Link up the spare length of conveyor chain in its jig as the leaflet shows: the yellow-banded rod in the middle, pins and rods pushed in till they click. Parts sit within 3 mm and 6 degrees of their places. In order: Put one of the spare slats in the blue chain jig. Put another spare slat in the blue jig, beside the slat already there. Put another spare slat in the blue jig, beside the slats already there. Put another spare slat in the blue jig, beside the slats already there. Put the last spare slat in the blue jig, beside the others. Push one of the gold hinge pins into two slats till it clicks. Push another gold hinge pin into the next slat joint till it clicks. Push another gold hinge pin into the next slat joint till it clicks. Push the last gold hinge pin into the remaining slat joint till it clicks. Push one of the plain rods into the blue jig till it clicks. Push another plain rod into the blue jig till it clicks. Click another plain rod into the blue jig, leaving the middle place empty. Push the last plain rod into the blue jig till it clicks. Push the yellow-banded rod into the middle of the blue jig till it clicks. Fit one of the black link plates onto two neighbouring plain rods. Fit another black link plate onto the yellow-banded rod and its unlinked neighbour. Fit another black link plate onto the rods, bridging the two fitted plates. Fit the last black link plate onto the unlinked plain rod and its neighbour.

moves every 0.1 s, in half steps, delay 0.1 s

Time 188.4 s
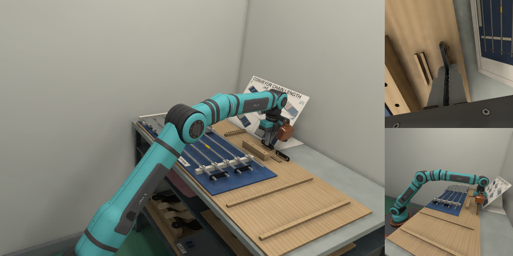C524 R602664592500600500586500552003

R443432409500452500500
R430448388500440500500
R422464376500432500500
R420470369500428500500
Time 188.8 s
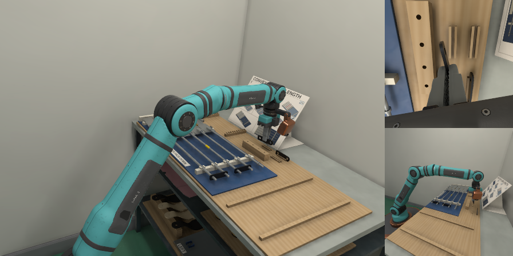C524 R593655576500600500567500574003

R418472366500428500500
R416472368500428500500
R417472368499428498500
R418472368499428498500
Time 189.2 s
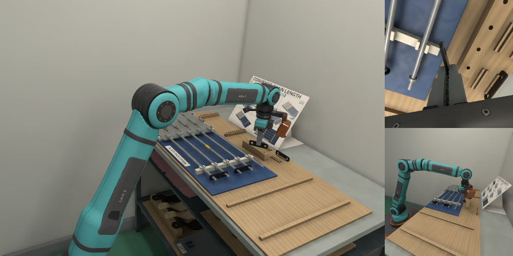C524 R580651556500600501532499595003

R417472368500426500500
R417472369500426500500
R417474369498428500500
R420478371498430500500
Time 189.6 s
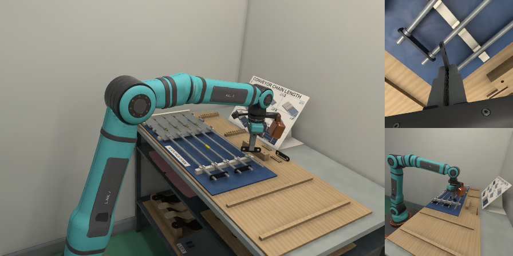C524 R567647535500600501492499600003

R424494377498434500500
R431516388500438500500
R446546412500452500500
R461570438500466500500
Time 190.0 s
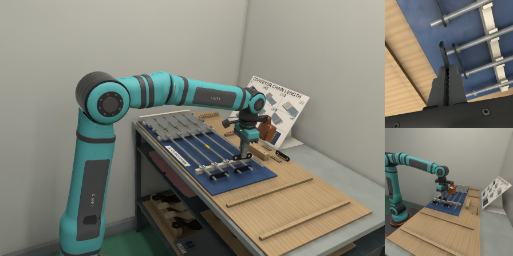C524 R556649517501600501458499591003

R477584465
R489586483500490500500
R493562492
R497532496500498500500
